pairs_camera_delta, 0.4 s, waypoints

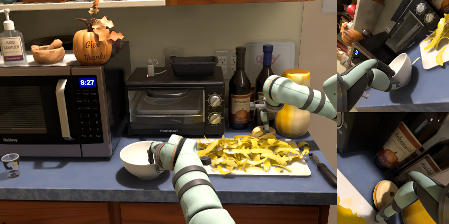R 326 61 1273, 4 93 35, 1 -35 94, 81, tips 13 -11 103, 18 89 104, 3 90 105. L -28 146 986, -15 70 70, 39 69 -61, 6, tips 13 -33 104, 18 -51 105, 4 -52 105. Camera 541, -4 -93 -35

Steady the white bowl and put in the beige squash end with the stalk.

R: position x=+0 y=+0 z=+0 rotation rx=-0.2 ry=-0.2 rz=-0.1 grip=-8 thumb thumb_x=+0 thumb_y=+10 thumb_z=+1 index index_x=+0 index_y=-7 index_z=+1 middle middle_x=+0 middle_y=-5 middle_z=+0 | L: position x=+0 y=+0 z=+0 rotation rx=+0.4 ry=+0.1 rz=+0.4 grip=-6 thumb thumb_x=+0 thumb_y=-6 thumb_z=-2 index index_x=+0 index_y=+5 index_z=-1 middle middle_x=+0 middle_y=+5 middle_z=-1
